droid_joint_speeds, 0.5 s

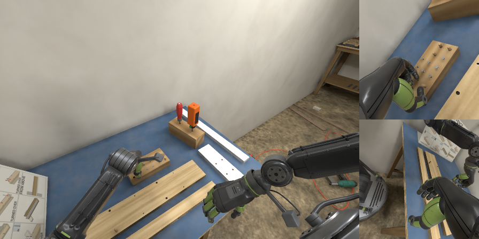R joints 4 101 -47 138 101 -20 -50, 228 -253 901, -1 5 -100, 34 94 4, 55, tips 15 12 124, 21 82 125, 4 81 125, -12 82 122, -27 84 109. L joints 43 -1 -55 77 11 -74 39, 534 -79 853, -1 0 -100, -96 28 0, 9, tips 18 -30 106, 18 -64 108, 7 -44 74, -10 -41 65, -22 -40 59. Torso joints 467. Base. Camera 99 -42 1447, 69 -35 -63, -45 -89 0

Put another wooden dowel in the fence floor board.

[0.00, 0.00, 0.00, 0.00, 0.00, 0.00, 0.00, 0.43, 0.000, 0.000, 0.000, 0.000, 0.000, 0.000, 0.000, 0.000, 0.000, 0.000, 0.000, 0.000, 0.000, 0.000, 0.000, -0.04, -0.01, -0.02, -0.07, -0.03, 0.09, 0.01, 0.91, 0.000, 0.000, 0.000, 0.000, 0.000, 0.000, 0.000, 0.000, 0.000, 0.000, 0.000, 0.000, 0.000, 0.000, 0.000, 0.000, 0.000, 0.000, 0.000]
